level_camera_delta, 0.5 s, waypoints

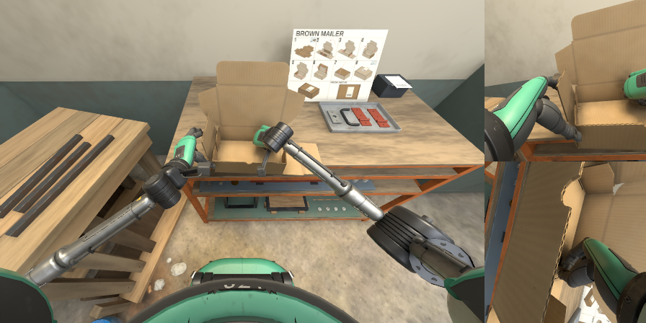R 114 479 424, 54 75 38, -75 23 62, 0, tips 14 34 124, 20 46 122, 5 50 123, -12 50 120, -28 51 109. L -114 408 353, 39 73 56, 29 48 -83, 96, tips 15 13 122, 23 -96 126, 6 -106 126, -10 -40 66, -21 -39 60. Base. Head 0 46. Camera 495, 0 81 59, 100 0 0

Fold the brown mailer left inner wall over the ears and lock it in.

R504519499497500500500t504520493i501498499m499500500r500500500l500500500 L528503504480532542500t503497501i500499500m500500500r500500500l500500500 B500500500 E501500
